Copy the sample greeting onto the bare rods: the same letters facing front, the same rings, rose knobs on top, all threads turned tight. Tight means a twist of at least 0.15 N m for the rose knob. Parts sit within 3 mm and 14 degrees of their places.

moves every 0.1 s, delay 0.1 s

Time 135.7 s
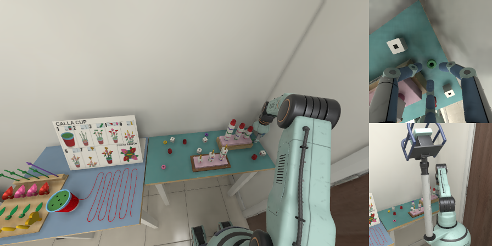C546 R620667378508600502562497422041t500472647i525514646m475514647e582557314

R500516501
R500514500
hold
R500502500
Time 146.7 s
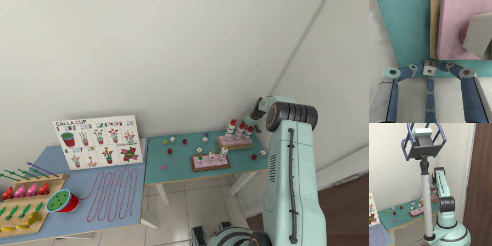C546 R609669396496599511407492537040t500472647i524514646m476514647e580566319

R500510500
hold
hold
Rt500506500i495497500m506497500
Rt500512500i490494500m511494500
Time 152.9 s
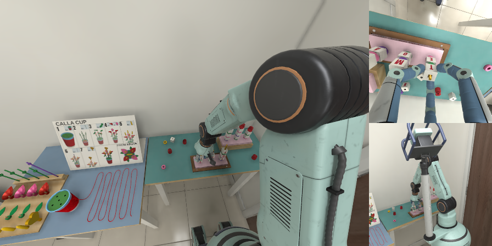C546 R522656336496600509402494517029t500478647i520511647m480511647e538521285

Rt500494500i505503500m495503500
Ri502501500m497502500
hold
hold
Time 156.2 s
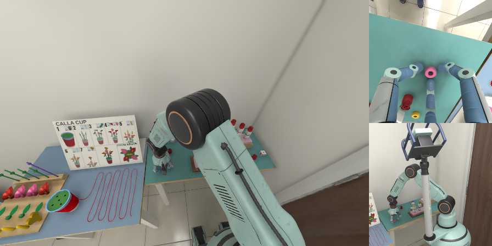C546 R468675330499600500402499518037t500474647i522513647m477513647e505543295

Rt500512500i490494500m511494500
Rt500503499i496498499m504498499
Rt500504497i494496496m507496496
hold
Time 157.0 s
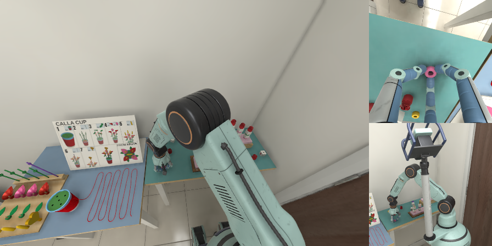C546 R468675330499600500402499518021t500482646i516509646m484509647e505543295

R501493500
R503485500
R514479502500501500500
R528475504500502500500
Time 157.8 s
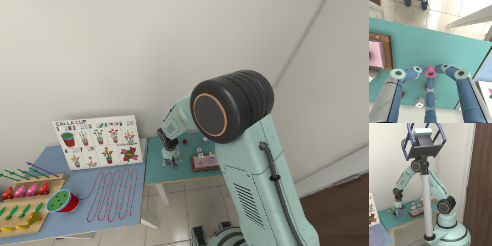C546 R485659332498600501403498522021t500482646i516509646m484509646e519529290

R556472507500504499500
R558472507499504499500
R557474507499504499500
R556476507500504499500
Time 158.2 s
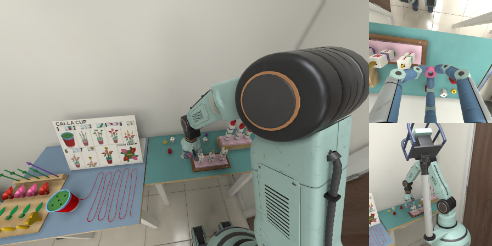C546 R509647335499600500404499528021t500482646i516509646m484509646e534520282

R554479507500504499500
R551482507500504499500
R538490505500503499500
R523498504500502499500
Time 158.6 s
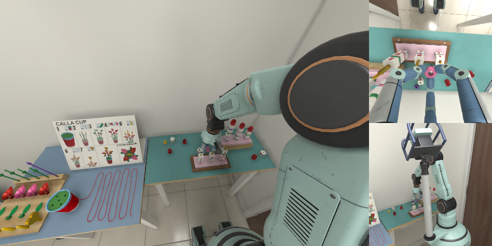C546 R532637338499600501406498534021t500482646i516509646m484509646e544515276

R511501502
R503501501
hold
hold
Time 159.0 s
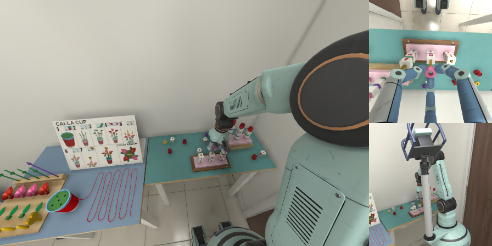C546 R539637338499600501406499535021t500482646i516509646m484509646e546515276

hold
R500505501
R500509502
R500511501
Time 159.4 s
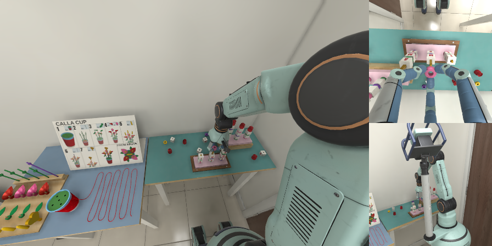C546 R539637339499600501406499535021t500482646i516509646m484509646e546515276

R500512500
R500518500
R500523500
R500522500
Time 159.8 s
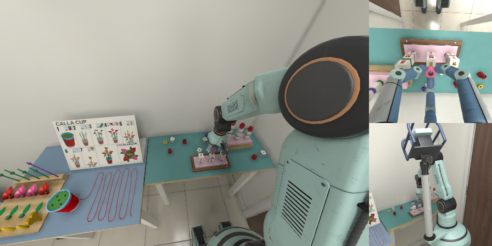C546 R539644339500600501406499535021t500482646i516509646m484509646e545517281

R500517500t500503498i496498498m504497498
R500510500t500501500i498499500m501499500
Rt500499500i501500500m499501500
Rt500497500i503502500m497502500
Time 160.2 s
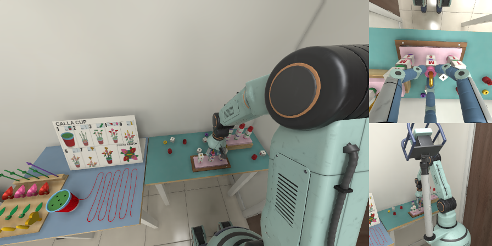C546 R539651339500600501406499535022t500481646i517509646m483509646e544520286

Rt500495500i504503500m496503500
Rm496502500
Rt500497500
Rt500498500i502501500
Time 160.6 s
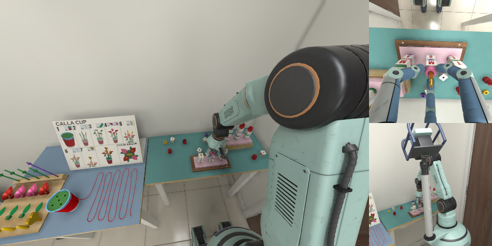C546 R539651339500600501406499535031t500477646i520512647m480512647e544520286

hold
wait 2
R500492500
R500482500
R500473500
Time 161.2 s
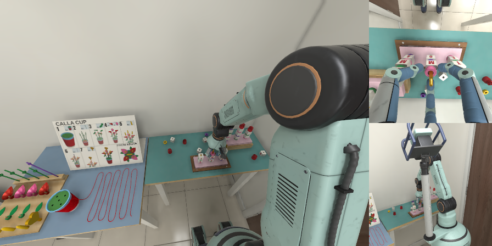C546 R539651339500600501406499535034t500475646i522513647m478512647e545520285

R499469501500499500500t500499500i501500500m499501500
R495476504500496500500
R489488510499492500500t500498500i502501500m498501500
R479500519499485500500i501501500
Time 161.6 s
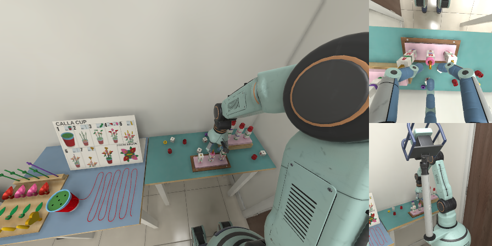C546 R538638340499600501406499533036t500474646i522513647m478513647e545516278

R471509526500478500500
R467516529500475500500
R465521531500474500500
R466524531501474500500
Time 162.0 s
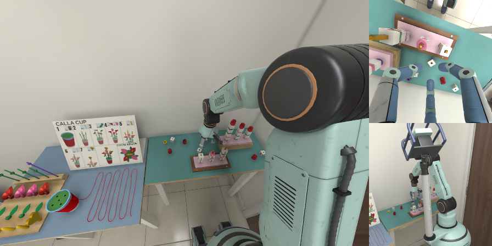C546 R528640348500600500400500509038t500473646i523514647m477514647e540522287

R466525531501474500500
R466526530501475501500
R467528529501475501500
R470529527501477500500
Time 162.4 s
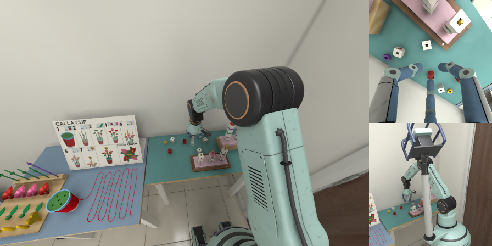C546 R513650362500600500405500470039t500473646i523514647m476514647e532534300

R473528524500479500500
R482522517501486501500
R489516509501492501500
R496508504
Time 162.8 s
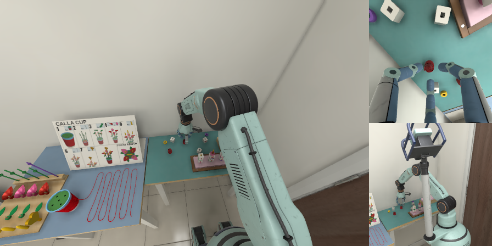C546 R500663374500600500421500439039t500473646i523514647m476514647e525548310

R499503501
hold
R500500500500500500500
hold
hold
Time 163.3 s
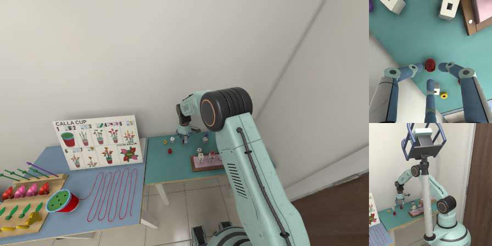C546 R499665375500600500423500437039t500473646i523514647m476514647e524550311

R501505500
R502510500
R501513500
R500512500
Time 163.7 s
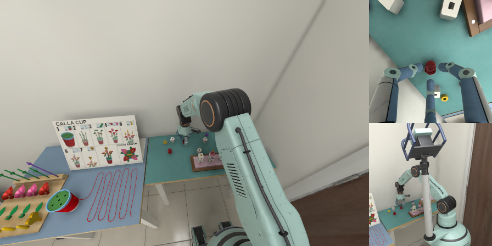C546 R499668375500600500423500437039t500473646i523514647m476514647e524551312

R500507500
hold
hold
Rt500506500i495497500m505497500
Rt500512500i490494500m510494500
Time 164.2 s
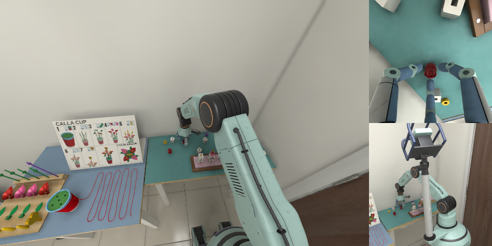C546 R499671375500600500423500437038t500473646i523514647m476514647e523553313

Rt500512500i490494500m510494500
Rt500503500i497498499m503498499
Rt500503498i494497497m506497497
Rt500504497i493496496m507496496
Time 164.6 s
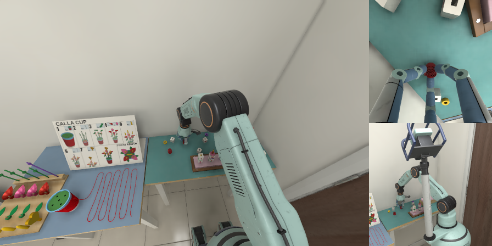C546 R499671375500600500423500437022t500482647i516509647m483509647e523553313

Rt500505498
hold
hold
R500493499
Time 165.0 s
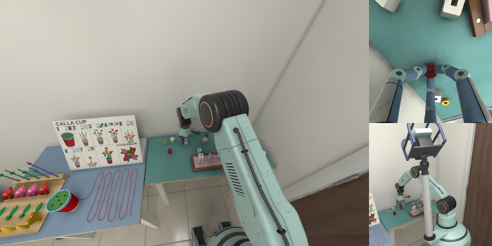C546 R499671375500600500423500437020t500483646i516509646m484509646e523553313

R501486498500498500500
R505480491500494500500
R511475483500489500500
R516472474500483500500
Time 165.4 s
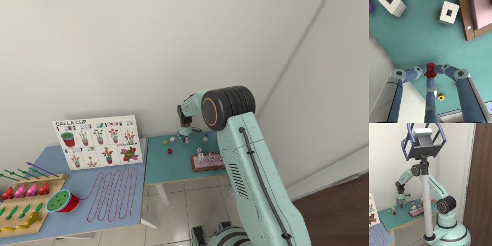C546 R501664372500600501427500432020t500483646i516509646m484509646e525548310

R520470467500478500500
R522471464500477500500
R523471463500476500500
R523472463499475500500
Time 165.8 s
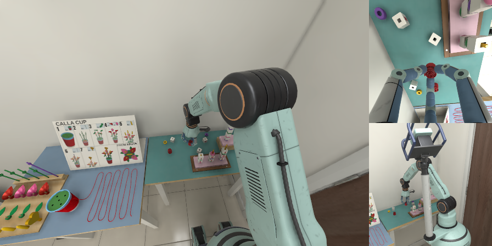C546 R510652358499600502452501412020t500483646i516509646m484509646e531533299

R522474464499476499500
R520477466499477499500
R519480469499479500500
R514486477499485500500
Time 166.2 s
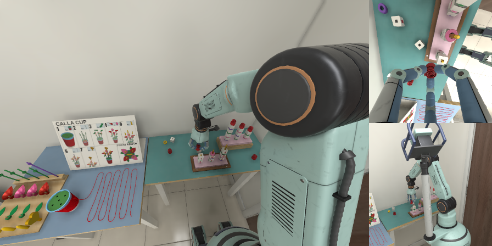C546 R519641342499600502486501401020t500483646i516509646m484509646e538520284

R509490486499491499500
R504495494499495499500
R501499498
hold
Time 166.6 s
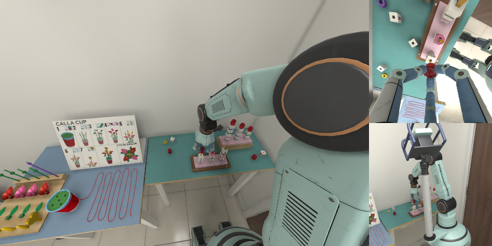C546 R522637337500600501499501400020t500483646i516509646m484509646e541516276

hold
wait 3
R500506501
R499513502
R499516502
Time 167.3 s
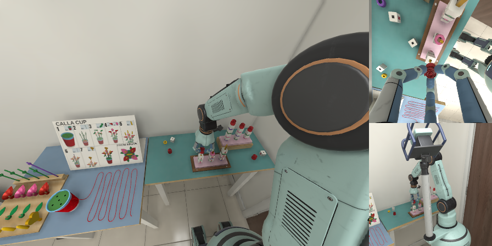C546 R522638337500600501499501400020t500483646i516509646m484509646e540516277

R500516501
R500515500
R500513500
R500507500t500505498i494496498m505496498
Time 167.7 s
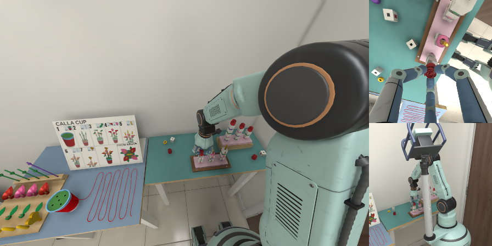C546 R522645337500600500499500400020t500483646i516509646m484509646e539519282

hold
hold
R500502501501508500500
R500503501501517500500
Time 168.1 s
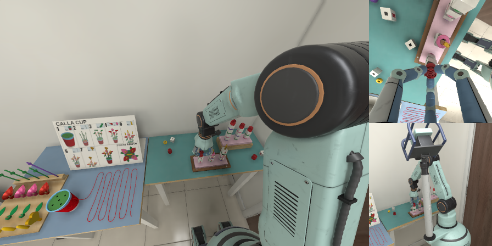C546 R522647337500600501499501400019t500483646i515509647m484509646e539519283

R501503501500529501500
R501502501500540501500
R501502501500547500500
R501502501500551500500
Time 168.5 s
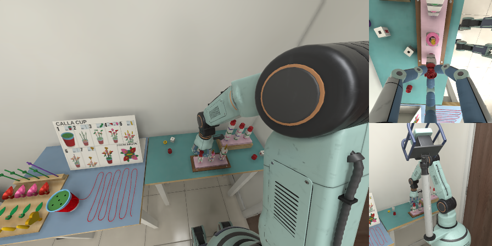C546 R522647337499600501466501406019t500484646i516509647m484510646e539519283

R501502500500553500500
R501502500500554500500
R501502500500553501500
R501502500500553501500
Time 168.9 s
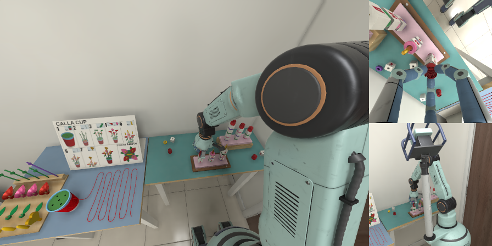C546 R523647337500600501407500464019t500484646i516509647m484510646e539519282

R501502500499553500500
R501502500499553500500i493497497m505494497
R501502500500553500500
R501502500500553500500
